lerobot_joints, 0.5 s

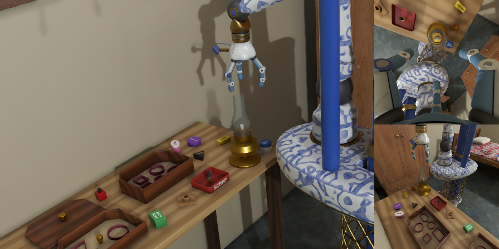R joints -13 -7 12 121 1 66 110, 340 132 313, 2 0 -100, 7 -100 0, 99, tips 0 -58 146, 50 29 146, -50 29 147. Torso joints 522. Base. Camera -974 1149 978, 78 -46 -43, -55 -82 -13
{"j1.pos": -12.7, "j2.pos": -7.3, "j3.pos": 11.6, "j4.pos": 120.7, "j5.pos": 1.5, "j6.pos": 65.5, "j7.pos": 109.9, "grip.pos": 70, "thumb_x.pos": 0.0, "thumb_y.pos": -58.0, "thumb_z.pos": 146.2, "index_x.pos": 49.6, "index_y.pos": 29.1, "index_z.pos": 146.3, "middle_x.pos": -49.5, "middle_y.pos": 28.8, "middle_z.pos": 146.7, "t1.pos": 521.7, "forward.pos": 0.0, "left.pos": 0.0, "turn_left.pos": 0.0}

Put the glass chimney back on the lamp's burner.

{"j1.pos": -12.4, "j2.pos": -13.6, "j3.pos": 10.8, "j4.pos": 122.2, "j5.pos": 2.5, "j6.pos": 70.6, "j7.pos": 108.2, "grip.pos": 70, "thumb_x.pos": 0.0, "thumb_y.pos": -58.4, "thumb_z.pos": 146.1, "index_x.pos": 50.0, "index_y.pos": 29.2, "index_z.pos": 146.3, "middle_x.pos": -49.8, "middle_y.pos": 28.9, "middle_z.pos": 146.5, "t1.pos": 521.7, "forward.pos": 0.0, "left.pos": 0.0, "turn_left.pos": 0.0}
